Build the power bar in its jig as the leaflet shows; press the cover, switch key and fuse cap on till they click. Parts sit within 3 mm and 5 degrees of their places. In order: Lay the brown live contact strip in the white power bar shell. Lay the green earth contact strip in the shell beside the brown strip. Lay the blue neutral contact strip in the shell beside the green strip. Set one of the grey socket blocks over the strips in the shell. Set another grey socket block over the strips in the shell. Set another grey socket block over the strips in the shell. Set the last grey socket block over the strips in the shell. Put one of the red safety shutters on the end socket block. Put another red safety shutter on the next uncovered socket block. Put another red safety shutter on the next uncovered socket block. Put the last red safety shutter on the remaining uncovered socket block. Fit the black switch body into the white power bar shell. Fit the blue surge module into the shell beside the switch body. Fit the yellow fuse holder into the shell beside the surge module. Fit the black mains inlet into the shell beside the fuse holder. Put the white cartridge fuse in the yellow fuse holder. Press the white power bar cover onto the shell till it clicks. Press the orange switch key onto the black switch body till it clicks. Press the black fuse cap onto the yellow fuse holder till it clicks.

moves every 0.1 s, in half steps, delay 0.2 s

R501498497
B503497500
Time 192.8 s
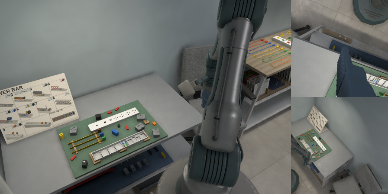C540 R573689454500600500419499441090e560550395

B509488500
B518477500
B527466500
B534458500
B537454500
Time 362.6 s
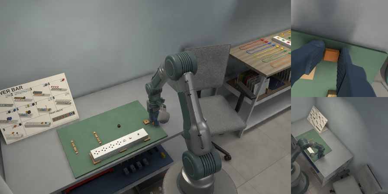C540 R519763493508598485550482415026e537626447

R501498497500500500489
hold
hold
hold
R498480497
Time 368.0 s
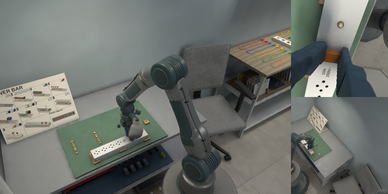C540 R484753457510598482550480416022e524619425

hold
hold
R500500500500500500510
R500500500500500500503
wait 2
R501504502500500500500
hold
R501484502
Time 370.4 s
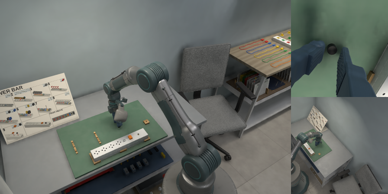C540 R464758487511598481550478416026e510638444

R502498499500502500495
hold
hold
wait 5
R502504499
R503516501
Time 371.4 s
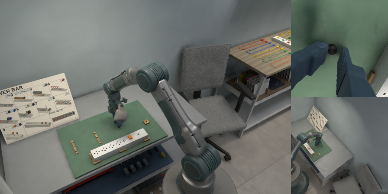C540 R464758487511598481549478416021e510638444

R503522501
R502520499
R502512499
hold
R502498499
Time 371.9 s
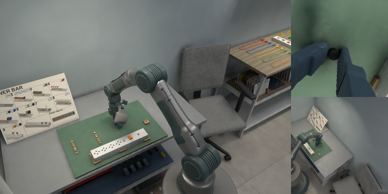C540 R464763488511598481549478416021e508640446

hold
hold
R502498499500498500489
hold
hold
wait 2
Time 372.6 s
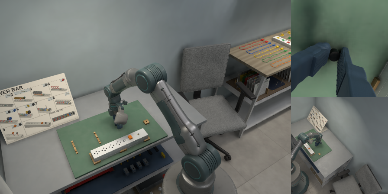C540 R464763488511598481550478416016e508640446

R502496499500502500493
R503480498
R507452495
R521430481
R542420462498500501500
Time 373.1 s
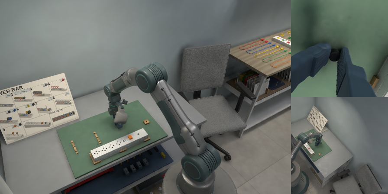C540 R464761487511598481549478416016e509639445

R564434442497500499500
R581460427496500498500
R587484421
R583494424496500498500
R568504436495500496500
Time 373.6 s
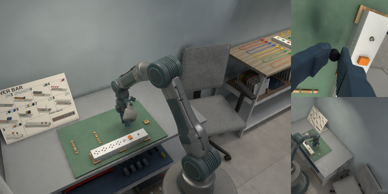C540 R479746474511597480549478416016e521624434

R547520458
R526524477
R510512490
hold
hold
